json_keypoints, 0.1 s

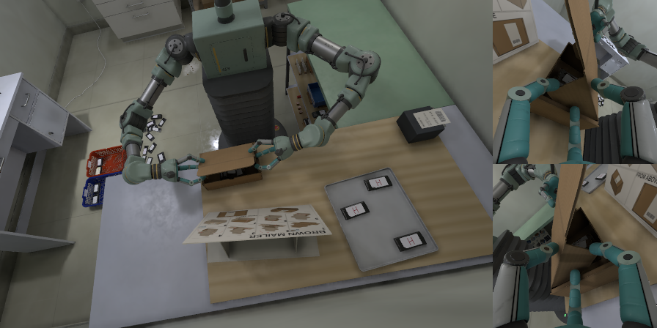R 520 -197 975, -7 93 -36, 43 -30 -85, 53, tips 0 -36 147, 30 17 147, -29 17 147. L 510 26 974, 0 -93 -36, -40 -33 85, 55, tips 0 36 147, 31 -18 146, -30 -18 146. Base. Camera 924 43 1785, -43 -7 -90, 12 98 -13
{"right": {"points": [528.7, -308.5, 1017.9, 504.5, -185.9, 1006.0, 535.9, -207.8, 943.3], "thumb": [0.0, -36.5, 146.8], "index": [29.8, 16.9, 146.5], "middle": [-28.7, 17.2, 146.6]}, "left": {"points": [509.6, 137.7, 1017.9, 494.6, 13.3, 1006.6, 524.9, 38.4, 942.2], "thumb": [0.0, 36.5, 146.9], "index": [30.7, -17.7, 146.1], "middle": [-30.4, -17.9, 146.5]}, "base": [0.0, 0.0, 0.000]}

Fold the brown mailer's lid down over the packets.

{"right": {"points": [528.7, -307.8, 1017.3, 504.8, -185.2, 1005.4, 535.9, -207.1, 942.9], "thumb": [0.0, -36.1, 146.9], "index": [29.2, 16.9, 146.5], "middle": [-29.8, 16.3, 146.4]}, "left": {"points": [509.0, 141.9, 1018.5, 492.1, 15.7, 1011.8, 526.4, 44.3, 938.3], "thumb": [0.0, 44.5, 146.4], "index": [38.2, -23.2, 146.7], "middle": [-38.9, -21.4, 146.5]}, "base": [0.0, -0.1, 0.001]}
